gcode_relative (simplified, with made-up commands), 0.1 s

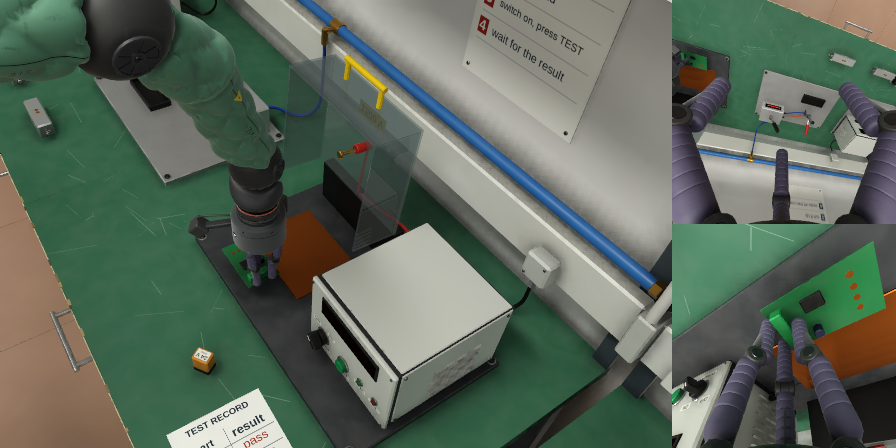R 460 -495 48, 0 0 -100, 71 71 0, 19. L 573 -78 529, 0 0 -100, 0 100 0, 102. Camera -152 -700 861, 67 10 -73, 19 -98 5

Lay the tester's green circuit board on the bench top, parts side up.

T1 G91 G1 X-14.0 Y17.3 Z-0.1 A0.0 B0.0 C0.0 S13.0
